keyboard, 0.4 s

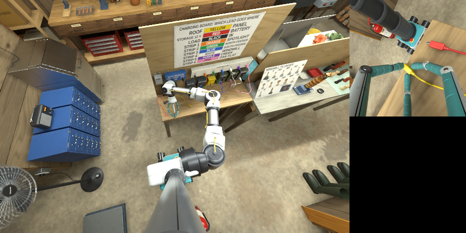R -4 1031 423, 13 79 -59, -17 61 78, 20, tips 0 -17 200, 14 8 199, -14 7 199. Base. Camera 1046, 0 93 37, 100 0 0

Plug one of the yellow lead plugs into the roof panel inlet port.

> f1 x4 thumb 0 3 0 index -2 -1 0 middle 3 -2 -1
